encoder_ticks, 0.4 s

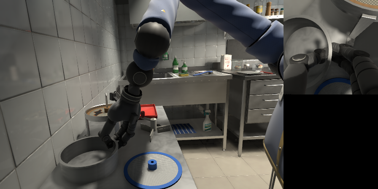R joints 131 -1 -119 119 -61 -1 -38, 659 130 863, 45 -4 -89, -40 -90 -16, 0, tips 0 -10 176, 15 7 177, -15 9 177. Torso joints 488. Camera 345 583 1147, 39 -89 -22, -92 -39 -5
3533,2036,697,3405,1357,2042,1612,0,0,-10,176,15,7,177,-15,9,177,488

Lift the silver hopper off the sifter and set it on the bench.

3534,2038,698,3406,1358,2040,1613,3,0,-15,176,15,11,177,-15,13,178,488
